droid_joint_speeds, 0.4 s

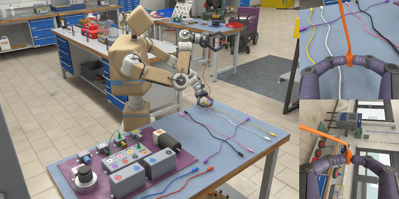R joints 70 9 -33 113 -12 -98 46, 567 -152 496, 99 -3 -14, 14 0 99, 7, tips 0 -13 131, 0 10 130. L joints 55 10 -78 66 -20 1 141, 501 -92 45, 34 -83 -44, -93 -37 -1, 7, tips 0 12 129, 0 -11 130. Torso joints 493. Base. Camera 272 -1722 906, -9 89 -44, 100 8 -4

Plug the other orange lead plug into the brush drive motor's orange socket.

[-0.32, 0.11, 0.46, -0.10, 0.22, 0.02, -0.02, 1.00, 0.000, 0.000, 0.000, 0.000, 0.000, 0.000, 0.17, -0.01, 0.09, 0.22, -0.24, -0.20, 0.14, 1.00, 0.000, 0.003, 0.000, 0.000, -0.002, 0.000, 0.000, 0.000, 0.000, 0.000]
